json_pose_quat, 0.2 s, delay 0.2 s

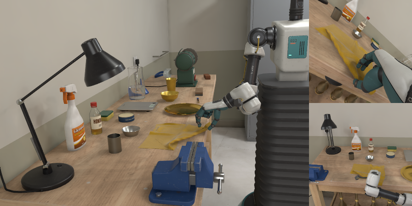R 398 -430 914, -1 -33 -94, -1 -94 33, 30, tips 15 24 124, 23 69 125, 7 69 125, -10 40 66, -21 39 58. Camera 1642 -343 1362, -94 -24 -26, -23 97 -6
{"arm": {"position": [0.398, -0.430, 0.914], "rotation": [0.169, 0.986, -0.007, -0.004], "gripper": 0.030, "thumb": [0.015, 0.024, 0.124], "index": [0.023, 0.069, 0.125], "middle": [0.007, 0.069, 0.125], "ring": [-0.010, 0.040, 0.066], "little": [-0.021, 0.039, 0.058]}}

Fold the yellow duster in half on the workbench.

{"arm": {"position": [0.398, -0.430, 0.927], "rotation": [0.161, 0.987, -0.007, -0.005], "index": [0.024, 0.069, 0.126], "ring": [-0.010, 0.040, 0.065], "little": [-0.021, 0.039, 0.060]}}
